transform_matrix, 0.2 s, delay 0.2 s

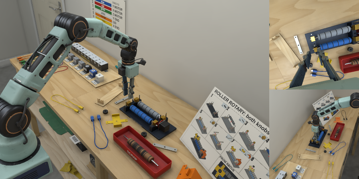R 623 133 112, 1 0 -100, 2 -100 0, 30. Base. Camera -72 -739 888, 54 63 -56, 77 -64 2
matrix: 1.000 0.021 0.006 0.623 0.021 -1.000 0.001 0.133 0.006 -0.001 -1.000 0.112; gripper: 0.030
base: 0.000 0.000 0.000

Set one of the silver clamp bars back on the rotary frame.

matrix: 1.000 0.021 0.002 0.650 0.021 -1.000 -0.001 0.202 0.002 0.001 -1.000 0.097
